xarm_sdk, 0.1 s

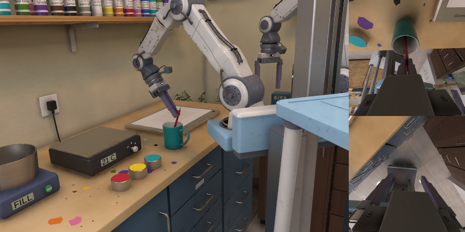R 564 -59 208, 0 0 -100, 0 -100 0, 80. L 548 333 139, -36 -43 -83, 77 -64 0, 7. Camera -524 551 450, 94 -19 -28, -21 -98 -5
right.set_servo_cartesian([564.4, -59.3, 208.4, -180.0, 0.0, 0.0])
right.set_gripper_position(850)
left.set_servo_cartesian([548.1, 333.2, 139.4, -180.0, 34.1, 50.0])
left.set_gripper_position(75)

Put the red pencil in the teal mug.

right.set_servo_cartesian([564.6, -59.2, 208.1, -180.0, 0.0, 0.0])
left.set_servo_cartesian([550.1, 336.2, 129.5, -180.0, 33.9, 50.0])
left.set_gripper_position(0)
